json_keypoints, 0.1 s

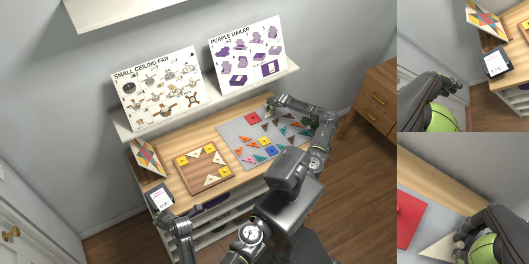R 504 -600 857, -1 0 -100, 87 -50 0, 6, tips 14 35 124, 24 57 126, 6 56 125, -10 42 59, -22 40 54. L 309 398 1124, -1 -1 -100, -100 0 1, 96, tips 15 12 123, 21 -106 124, 4 -106 125, -13 -107 122, -28 -104 102. Base. Camera -173 638 2400, 46 -41 -79, -72 -70 -5
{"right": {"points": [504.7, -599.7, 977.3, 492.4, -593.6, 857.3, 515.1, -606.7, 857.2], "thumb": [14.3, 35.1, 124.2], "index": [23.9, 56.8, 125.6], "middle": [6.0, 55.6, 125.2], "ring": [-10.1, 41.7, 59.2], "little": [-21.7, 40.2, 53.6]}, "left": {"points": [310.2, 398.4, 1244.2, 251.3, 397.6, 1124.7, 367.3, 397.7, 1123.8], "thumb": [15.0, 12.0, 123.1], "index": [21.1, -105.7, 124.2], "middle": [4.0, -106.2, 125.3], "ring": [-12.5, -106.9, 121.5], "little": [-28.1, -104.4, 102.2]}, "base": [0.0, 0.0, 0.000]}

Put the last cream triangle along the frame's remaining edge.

{"right": {"points": [505.3, -586.1, 1003.1, 496.5, -581.9, 883.1, 514.0, -591.6, 883.1], "thumb": [14.8, 41.1, 122.4], "index": [22.9, 52.1, 123.9], "middle": [6.0, 53.8, 124.3], "ring": [-10.1, 41.7, 58.6], "little": [-21.0, 40.2, 54.2]}, "left": {"points": [310.1, 398.5, 1244.3, 251.3, 397.5, 1124.7, 367.3, 397.6, 1123.9]}, "base": [-0.1, -0.1, 0.000]}
